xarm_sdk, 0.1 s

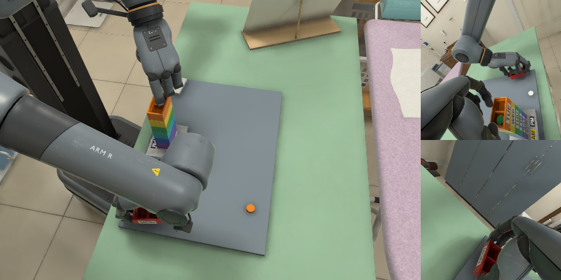R 553 -274 47, 2 1 -100, -89 -46 -2, 52, tips 16 11 123, 26 79 124, 6 80 124, -13 41 60. L 470 -79 181, -1 2 -100, -82 57 2, 15, tips 17 -24 108, 26 -68 109, 6 -44 75, -13 -40 66. Base. Camera 800 -403 674, -30 46 -83, 86 52 -2
right.set_servo_cartesian([553.4, -274.2, 47.0, -178.9, 0.0, -62.6])
right.set_gripper_position(458)
right.move_thumb(15.9, 11.1, 123.4)
right.move_index(26.5, 78.8, 124.5)
right.move_middle(5.6, 79.7, 124.1)
right.move_ring(-13.3, 41.2, 60.1)
left.set_servo_cartesian([470.4, -78.7, 181.0, 179.1, 0.8, -124.7])
left.set_gripper_position(135)
left.move_thumb(17.5, -24.1, 107.8)
left.move_index(25.9, -68.1, 109.4)
left.move_middle(5.6, -43.6, 74.5)
left.move_ring(-13.1, -40.1, 66.4)
base.move(0.0, 0.0, 0.0)

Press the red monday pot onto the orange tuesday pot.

right.set_servo_cartesian([551.5, -269.5, 74.6, -178.8, 0.2, -68.5])
right.set_gripper_position(328)
right.move_thumb(20.2, 50.9, 113.4)
right.move_index(24.5, 57.0, 120.5)
right.move_middle(5.6, 60.5, 118.8)
right.move_ring(-13.3, 41.3, 57.8)
left.set_servo_cartesian([459.2, -57.7, 192.7, 179.3, 0.4, -129.6])
left.move_thumb(17.1, -23.8, 108.4)
left.move_index(25.2, -68.2, 109.4)
left.move_middle(5.6, -43.6, 74.3)
left.move_ring(-13.2, -40.2, 66.3)
base.move(0.1, 0.0, 0.0)
